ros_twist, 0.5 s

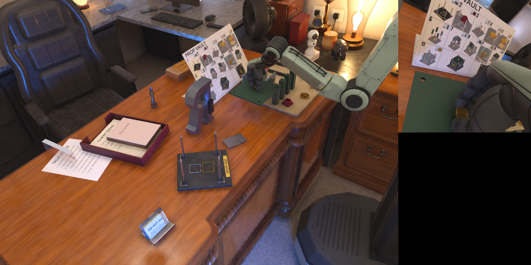R 596 -122 173, 0 -1 -100, 68 -73 1, 15, tips 21 36 149, 31 71 150, 10 70 150, -13 52 68. Base. Camera 272 1117 983, 35 -68 -65, -91 -40 -8

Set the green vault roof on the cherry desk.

twist: {linear: {x: 0.009, y: 0.078, z: -0.124}, angular: {x: 0.00, y: 0.00, z: 0.00}}
gripper: {position: 0.000}
thumb: {thumb_x: 0.000, thumb_y: 0.000, thumb_z: 0.000}
index: {index_x: 0.000, index_y: 0.000, index_z: 0.000}
middle: {middle_x: -0.001, middle_y: -0.002, middle_z: 0.000}
ring: {ring_x: 0.000, ring_y: 0.000, ring_z: -0.002}
cmd_vel: {linear: {x: 0.000, y: 0.000}, angular: {z: 0.000}}
